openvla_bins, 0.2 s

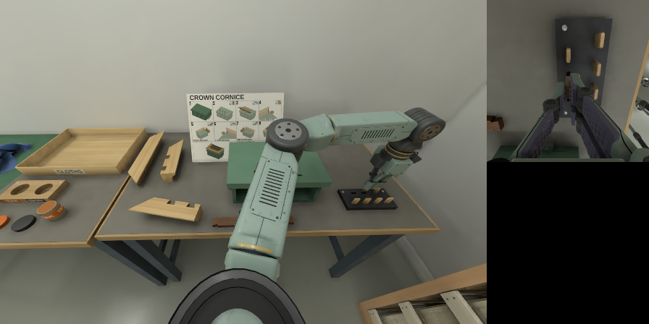R 461 78 611, 2 71 70, 2 70 -71, 5. Base. Camera 1350, 0 -72 -69

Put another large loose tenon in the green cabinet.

115 111 111 140 137 118 0 128 128 128
